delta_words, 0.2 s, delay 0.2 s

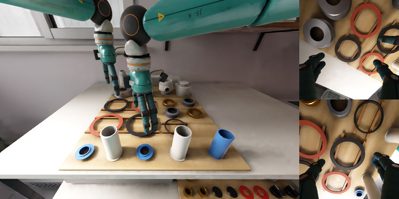R -25 207 263, 1 100 -1, 40 -1 -92, 119, tips 0 -68 145, 12 68 147, -12 68 147. L -150 154 386, -1 100 1, 47 1 -88, 119, tips 0 69 145, 12 -67 147, -12 -67 147. Base. Head 0 30. Camera 269, 0 50 87, 100 0 0

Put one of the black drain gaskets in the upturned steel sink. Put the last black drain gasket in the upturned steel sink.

R right 0t500500500i500500500m500500500 L right 1 down 52 away 2 tipaway 0 open 1t500500500i500500500m500500500
